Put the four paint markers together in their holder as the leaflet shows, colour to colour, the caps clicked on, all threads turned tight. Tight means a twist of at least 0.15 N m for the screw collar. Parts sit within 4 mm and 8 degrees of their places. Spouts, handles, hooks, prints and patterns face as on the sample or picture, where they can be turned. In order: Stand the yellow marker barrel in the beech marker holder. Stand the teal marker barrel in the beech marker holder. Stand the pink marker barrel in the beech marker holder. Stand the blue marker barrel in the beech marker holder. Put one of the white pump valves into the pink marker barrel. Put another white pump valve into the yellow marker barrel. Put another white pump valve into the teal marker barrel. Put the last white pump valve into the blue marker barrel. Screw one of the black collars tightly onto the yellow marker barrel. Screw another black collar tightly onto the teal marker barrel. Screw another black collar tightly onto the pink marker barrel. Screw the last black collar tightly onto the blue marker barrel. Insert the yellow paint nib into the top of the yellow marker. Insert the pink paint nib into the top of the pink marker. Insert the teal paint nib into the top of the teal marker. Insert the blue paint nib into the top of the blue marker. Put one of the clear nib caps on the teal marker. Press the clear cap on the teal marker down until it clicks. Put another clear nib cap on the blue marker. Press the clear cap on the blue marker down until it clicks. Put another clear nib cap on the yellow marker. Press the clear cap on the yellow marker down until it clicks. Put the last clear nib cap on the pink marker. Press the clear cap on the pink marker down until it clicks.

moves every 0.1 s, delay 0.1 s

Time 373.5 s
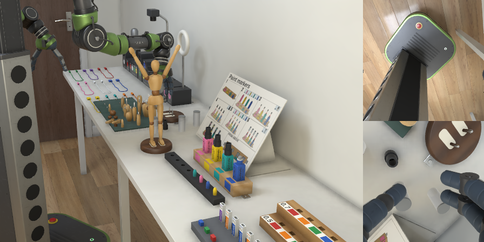C520 R485639710515595526524471593037t500472646i512526646m488526646e416566657 L352615737500600500600500500126t500575645i512426647m488426647e283548668

R498517493490465501500
R498517494490464502500
R498519493490464502500
R499520494490465502500
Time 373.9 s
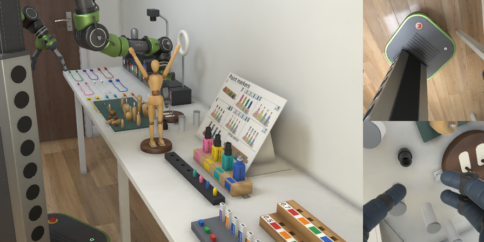C520 R485645708505598519487482597037t500472646i512526646m488526646e417566659 L352615737500600500600500500126t500575645i512426647m488426647e283548668

R499523495491468502500
R499525497492472501500
R499525497495481501500
R499522498
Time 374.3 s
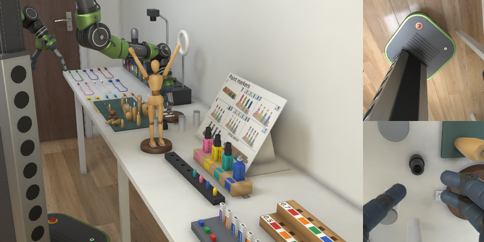C520 R484652706497600508452491587037t500472646i512526646m488526646e419566661 L352615737500600500600500500126t500575645i512426647m488426647e283548668

R499515499
hold
hold
hold
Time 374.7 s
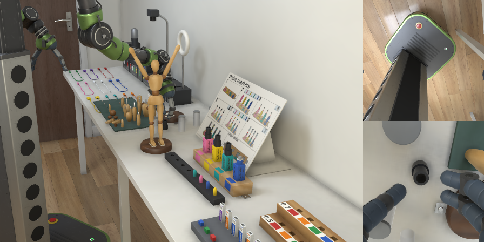C520 R484658706496600506444493583037t500472646i512526646m488526646e420565663 L352615737500600500600500500126t500575645i512426647m488426647e283548668

hold
R500500498
R500501497
R500503496
R500504496
